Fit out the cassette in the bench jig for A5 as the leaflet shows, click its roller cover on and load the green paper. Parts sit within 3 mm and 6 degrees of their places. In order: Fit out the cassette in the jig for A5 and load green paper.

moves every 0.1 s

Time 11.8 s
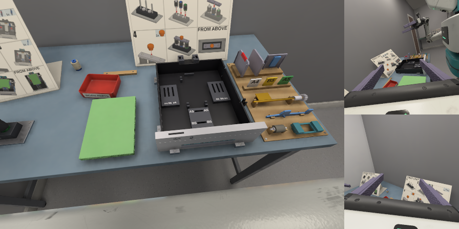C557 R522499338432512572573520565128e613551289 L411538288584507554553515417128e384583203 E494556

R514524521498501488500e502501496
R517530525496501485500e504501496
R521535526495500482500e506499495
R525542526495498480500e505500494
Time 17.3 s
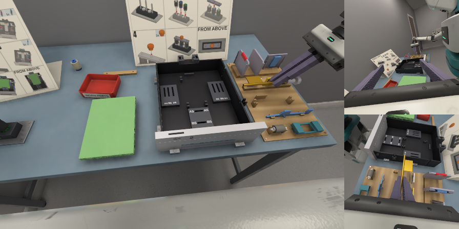C557 R580590347444582492487500599007e621552279 L411538288584507554553515417128e384583203 E494556

R452487524
R452489524
R453491523
R452492523
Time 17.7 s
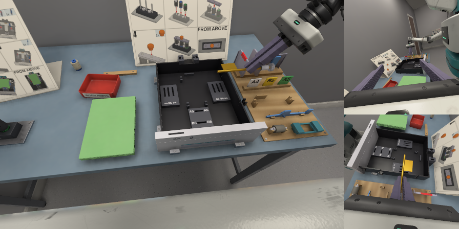C557 R559585357443582492487501599007e609552291 L411538288584507554553515417128e384583203 E494556

R452494524
R452498524500501500500
R454503523
R463510518
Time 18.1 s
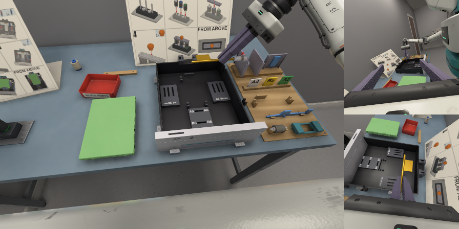C557 R538584367443582492488501599007e594550302 L411538288584507554553515417128e384583203 E494556

R474516513
R487517507
R497514502
R500507500
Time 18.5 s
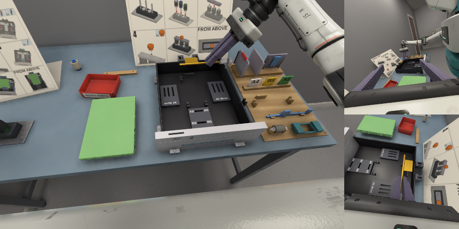C557 R531591370443582492488501599007e588552305 L411538288584507554553515417128e384583203 E494556

R500502500
hold
hold
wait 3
R501507500
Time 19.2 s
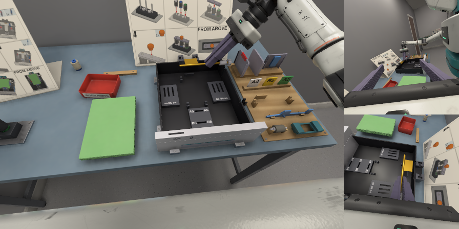C557 R531592370443582493488501599007e588552304 L411538288584507554553515417128e384583203 E494556

R501514500
R501519500
R501519501
R500519500
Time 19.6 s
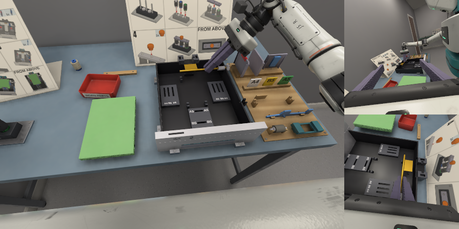C557 R531598370443582493488501599007e588555304 L411538288584507554553515417128e384583203 E494556

R500518500
R500516500
R500512500
R501509500
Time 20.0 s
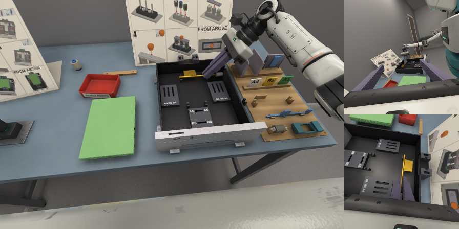C557 R531606370443582492488501599007e587558303 L411538288584507554553515417128e384583203 E494556

R501508500
hold
hold
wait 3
R500502500500499500517
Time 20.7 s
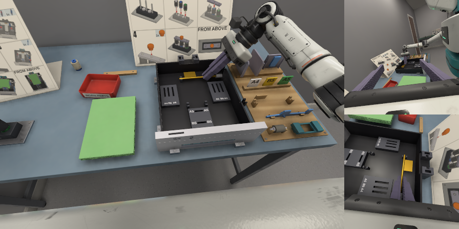C557 R531608371443582493488500599007e587559303 L411538288584507554553515417128e384583204 E494556

hold
hold
hold
R500501499500500500500
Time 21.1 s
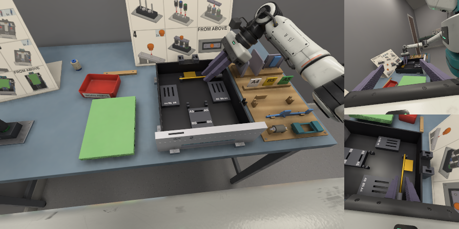C557 R531609370443582492487501599024e587559303 L411538288584507554553515417128e384583203 E494556

hold
R500499500
hold
hold
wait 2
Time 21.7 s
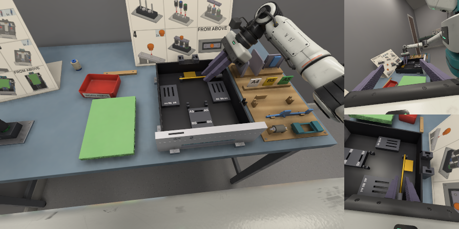C557 R531608370443582493488500599024e587559303 L411538288584507554553515417128e384583203 E494556

L500499502500501499500
L500498506500502498500
L499497510499504497500e491492506
L498497514498505496500e487487507
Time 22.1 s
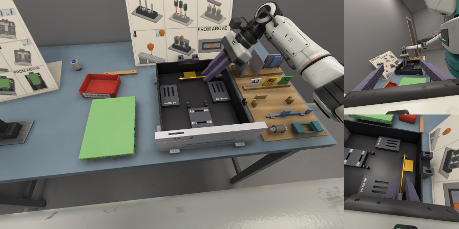C557 R531608370443582493488500599024e587559303 L410537291586504550550513414128e382581205 E494556

L497497518498505495500e486484509
L496498522497505495500e485482512
L494500527495504494500e483479513
L491503531494502494500e482475513
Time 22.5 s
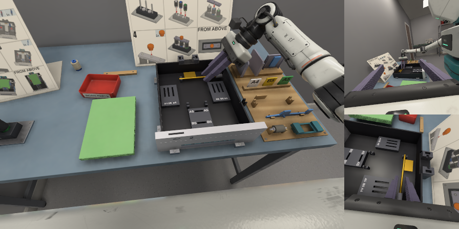C557 R531608370443582493488500599024e587559303 L408537302590499544544503410128e375573210 E494556

L486507535493500495500e482471513
L481511537492497496500e483468512
L474515537491493498500e485467511
L467518536490490500500e487466509
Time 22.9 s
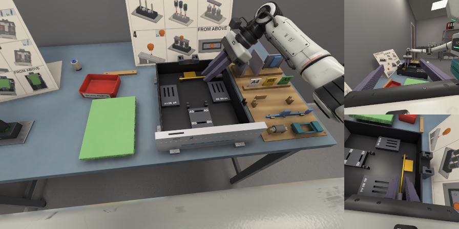C557 R531608370443582493488500599024e587559303 L398542317588501548548490413128e367559216 E494556

L459521534490488502500e489465508
L450523529491485504500e491464505
L443521523492483506500e493464503
L439518516493482508500e495464500
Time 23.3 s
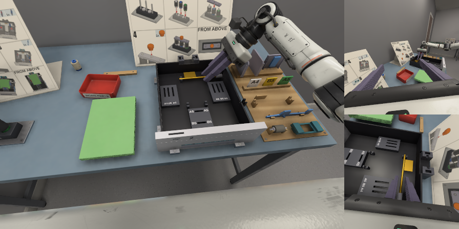C557 R531608370443582493488500599024e587559303 L376551328574513565567483428128e363544219 E494556

L436513510494482509500e497467499
Re500500500 L437509504494483509500e499470500
Re500500500 L441503499496485509500e500474499
L449501495497487509500e502478498
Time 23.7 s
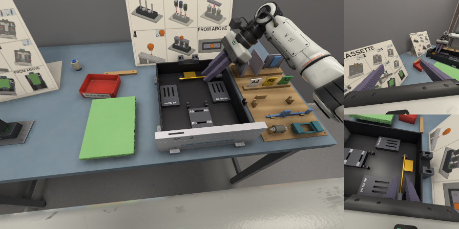C557 R531608370443582493488500599024e587559303 L349554328554527580584489447128e362531219 E494556

L458499494498489508500e501482497
L469497495498492506500
L482499496499495503500
L493500499
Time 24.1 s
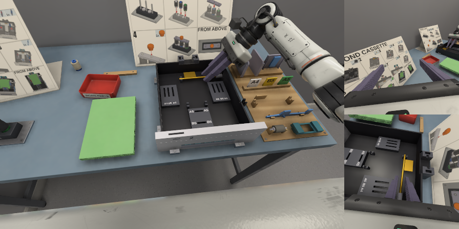C557 R531608370443582493488500599024e587559303 L338554326543532584590494456128e363526218 E494556

hold
hold
hold
L500501500
L497507498497498501500
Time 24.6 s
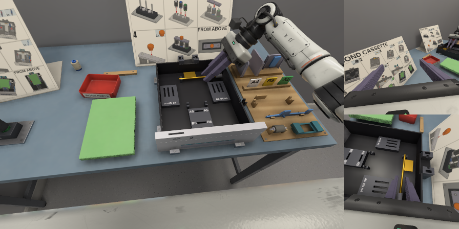C557 R531609370443582493488500599024e587559303 L337554326543533584590494456128e362526218 E494556

L487524494490494502500
L472543487482488503500e500494500
L457561475475482504500e501492499
L446566461473478506500e502488497
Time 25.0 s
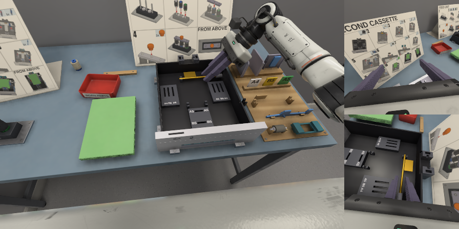C557 R531608370443582493488500599024e587559303 L323575318524559577597488479128e363522217 E494556

L442561450473477509500e503486496
L445547448477479510500e503486497
L457531455483483509500e503487496
L474516470490490506500
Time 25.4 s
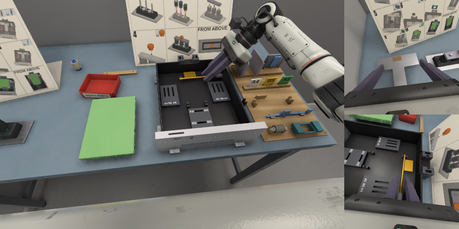C557 R531608370443582493488500599024e587559303 L304592299497580560600497508128e364517216 E494556

L490506488496496503500
L497501497498499501500
hold
hold
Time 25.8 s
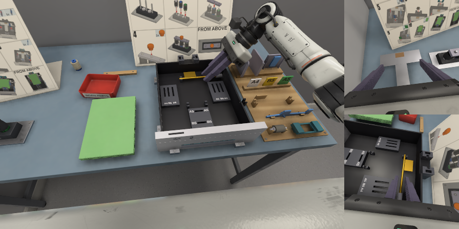C557 R531608370443582493488500599024e587559303 L301594296493582557599500511128e364516216 E494556

R500491500500501500500 L498511500500499500460
R501481501500502500500 L495522499500499499460
R505475503500507500500 L496530499500500499460
R509474504500512500506 L498531500
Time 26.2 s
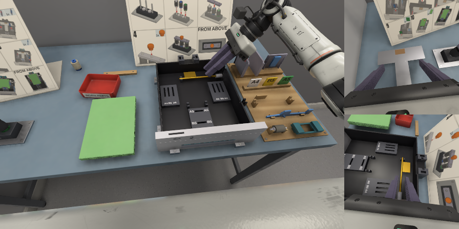C557 R532601371443582496493500600024e590557302 L300602295494582557599499512124e363523217 E494556

R512477505500516500500 L500524501500499501460
R513480506500518500500 L500516500500499501460
R513483506500518500500 L499508500500500500460
R514486506500518500500e515503489 L499502500500500500460
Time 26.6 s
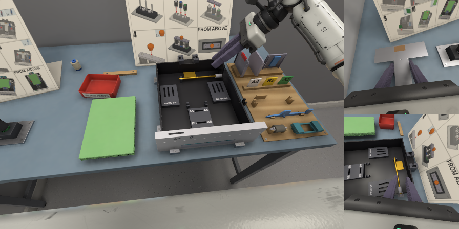C557 R538592374445582513522500598030e599556298 L299610295494582557599500512054e362528217 E494556

R514487506500518501500 L500501500500500500490
R514487506500518501500 L500501500500500500490
R514488506500518500500 L500501500500500500490
R514489506500518500500
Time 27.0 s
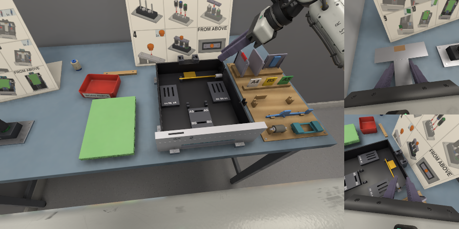C557 R544586377450582528548500588030e605556293 L299610295493582557599500512054e362528217 E494556

R514490506500518500500
R515490505500518500500
R515490505500518500500
R515491505500518500500
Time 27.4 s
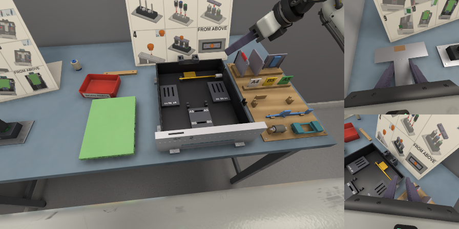C557 R551582379460582540571500571030e610555290 L299610295493582557599500512054e362528217 E494556

R515491505500518500500
R515492505500518500500
R515493505500518500500
R515493505500518500500
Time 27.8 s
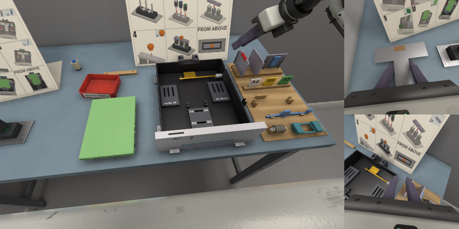C557 R558578381472582550587500549030e612554289 L299610295493582557599500512054e362528217 E494556

R516494505500518500500
R516496504500518500500
R515499504500517500500
R514503503500516500500
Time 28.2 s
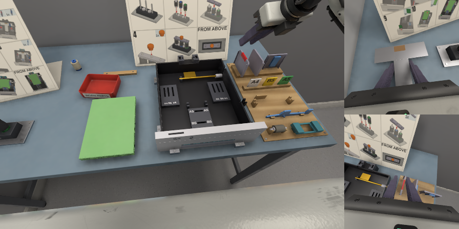C557 R565577383486582556597500524030e612553289 L299610295493582557599500512054e362528217 E494556

R511510502500513500500
R508515502500509499500
R504516501500505499500
R500514500
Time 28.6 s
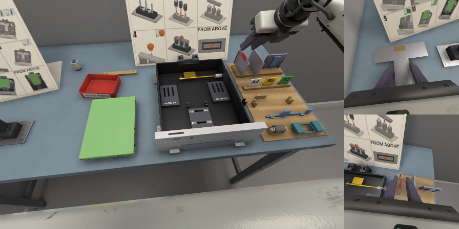C557 R568583384494582557599500512030e612555288 L299610295493582557599500512054e362528217 E494556

R500508500
hold
hold
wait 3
Le500504497
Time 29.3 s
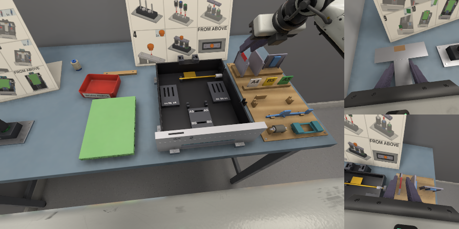C557 R568584384494582557599500512030e612555287 L299610295493582557599500512054e362528217 E494556

hold
hold
Le500504497
hold
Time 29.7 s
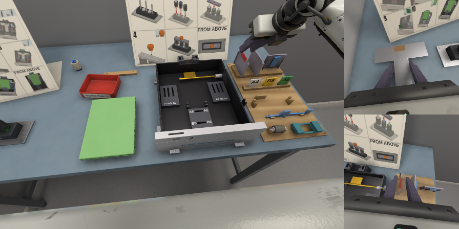C557 R568584384494582557599500512030e612555287 L299610295493582557599500512054e362530216 E494556

hold
Le499503498
hold
L500501500
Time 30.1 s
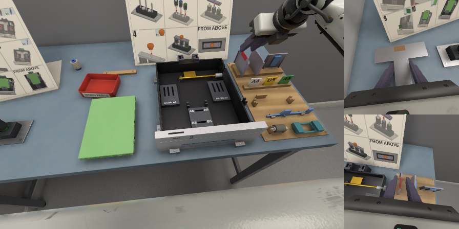C557 R568584384494582557599500512030e612555288 L299609295493582557599500512054e362530216 E494556

Re499500500 Le500504498
hold
hold
hold
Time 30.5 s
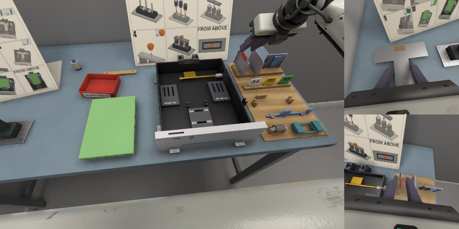C557 R568584384494582557599500512030e612555288 L299609295493582557599500512054e362531215 E494556

hold
Re499500500 Le500505499
hold
hold
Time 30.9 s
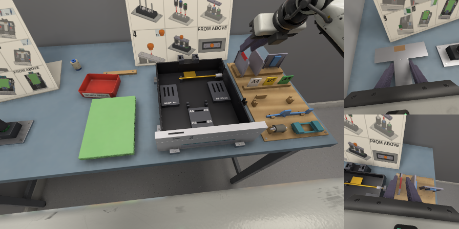C557 R568584384494582557599500512030e612555288 L299609295493582557599500512054e362532215 E494556

hold
Re499500500 L500489500e501502495
L500476500e501500492
L499464500e501498490
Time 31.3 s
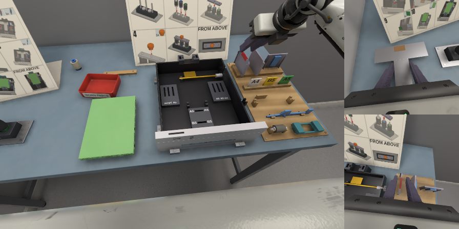C557 R568584384494582557599499512030e612556287 L300605295493582557599500512054e363533213 E494556

L500464499e501497492
L500465500e500498494
L503464502e500498495
L515461505e501498489
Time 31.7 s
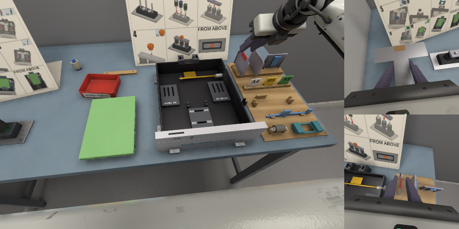C557 R568584384494582557599499512030e612556287 L300589295493582557599500512054e363532210 E494556

L528460508e502498484
L542467513e504499480
L553476516e504499481
L559484517
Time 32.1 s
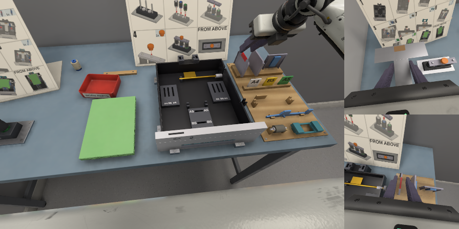C557 R568584384494582557599499512030e612556287 L317575301492582556599501513054e365531202 E494556

L561489518
L561495518
L562497518
L562499518e498501505
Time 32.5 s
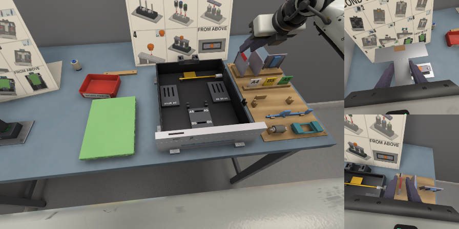C557 R568584384494582557599499512030e612556287 L344572309492582557599501513054e366530198 E494556

L562501518e497503511
L561502519
L561503518
L562502518
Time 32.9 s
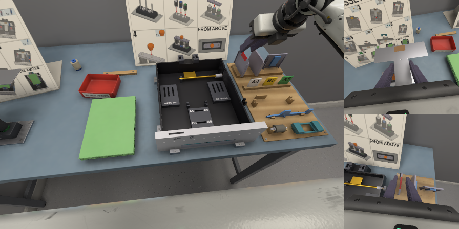C557 R568584384494582557599499512030e612556287 L371573317493582557599500512054e364530205 E494556

L562503517
L561503518
L561503518
L561503518e502504555
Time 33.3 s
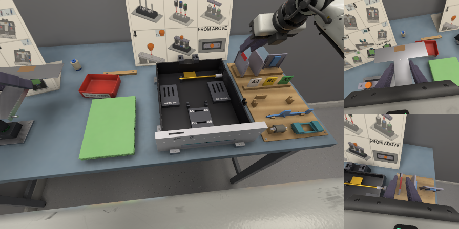C557 R568584384494582557599499512030e612556287 L398574325493582557599500512054e362532225 E494556

L561503518e508502560
L561503518e514500563
L561503517
L561503518
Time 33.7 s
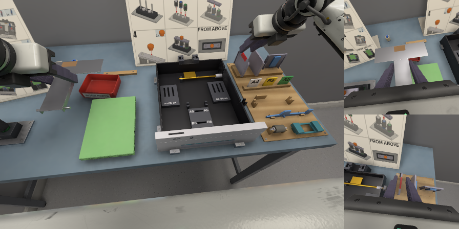C557 R568584383494582557599499512030e612556287 L424576333493582557599500512054e368533252 E494556

L561503518501501499500
L562504517e540496555
L561504517e545494551
L561503518e550497546
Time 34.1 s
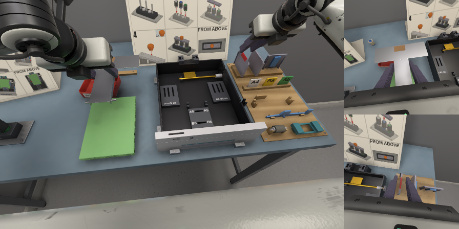C557 R568584384494582557599499512030e612556287 L451578341493582557599500512054e386532278 E494556

L561505517e553500541
L561505517e555500534
L561505517
L561506518
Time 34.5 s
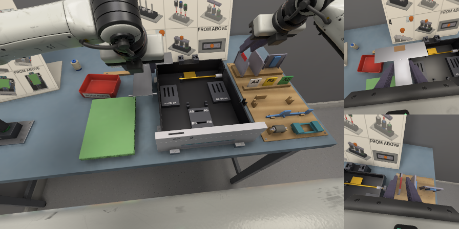C557 R568584384494582557599499512030e612556287 L478580349493582557599500512054e410532294 E494556

L561508518
L561509517
L559511517
L554514515
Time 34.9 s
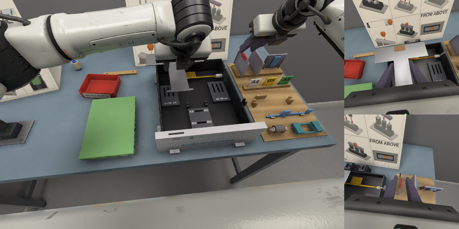C557 R568584384494582557599499512030e612556287 L504585357493582557599500512054e437534300 E494556

L545517513
L527517509
L511515504
L502510502
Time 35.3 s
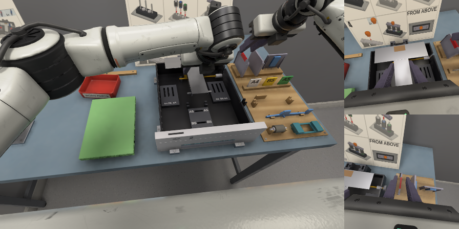C557 R568584384494582557599499512030e612556287 L518592361494582557599500512054e450537299 E494556

hold
hold
hold
hold
L500499500500499500500
